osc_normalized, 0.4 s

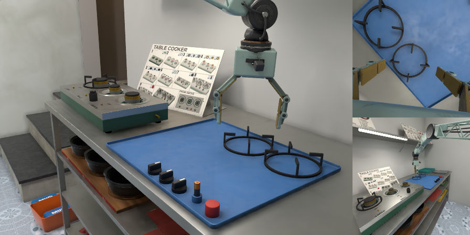R 955 -498 77, -1 3 -100, -71 70 3, 172. Base. Camera 191 -1209 427, 54 79 -30, 83 -56 0

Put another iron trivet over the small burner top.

[0.005, -0.025, -0.026, 0.000, 0.000, 0.000, -0.96, 0.000, 0.000, 0.000]
